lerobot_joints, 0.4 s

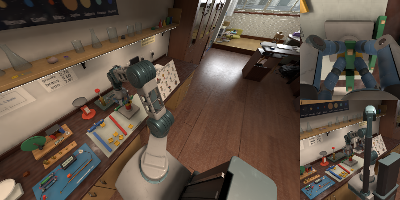R joints 59 -59 20 103 3 56 37, 538 -153 165, 3 -3 -100, 77 -64 4, 26, tips 0 -22 155, 23 0 156, 0 23 156, -22 0 156. Torso joints 565. Base. Camera -5 104 778, 47 -51 -72, -74 -68 0
{"j1.pos": 58.6, "j2.pos": -58.5, "j3.pos": 20.1, "j4.pos": 102.6, "j5.pos": 2.8, "j6.pos": 55.8, "j7.pos": 37.1, "grip.pos": 16, "thumb_x.pos": 0.0, "thumb_y.pos": -22.1, "thumb_z.pos": 155.3, "index_x.pos": 23.2, "index_y.pos": 0.0, "index_z.pos": 156.0, "middle_x.pos": 0.0, "middle_y.pos": 23.0, "middle_z.pos": 156.1, "ring_x.pos": -22.2, "ring_y.pos": 0.0, "ring_z.pos": 155.8, "t1.pos": 565.1, "forward.pos": 0.0, "left.pos": 0.0, "turn_left.pos": 0.0}

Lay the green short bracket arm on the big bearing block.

{"j1.pos": 58.5, "j2.pos": -58.4, "j3.pos": 19.9, "j4.pos": 102.3, "j5.pos": 2.9, "j6.pos": 56.2, "j7.pos": 37.0, "grip.pos": 23, "thumb_x.pos": 0.0, "thumb_y.pos": -28.6, "thumb_z.pos": 156.2, "index_x.pos": 29.7, "index_y.pos": 0.0, "index_z.pos": 156.5, "middle_x.pos": 0.0, "middle_y.pos": 29.8, "middle_z.pos": 156.7, "ring_x.pos": -29.2, "ring_y.pos": 0.0, "ring_z.pos": 156.3, "t1.pos": 565.1, "forward.pos": 0.0, "left.pos": 0.0, "turn_left.pos": 0.0}
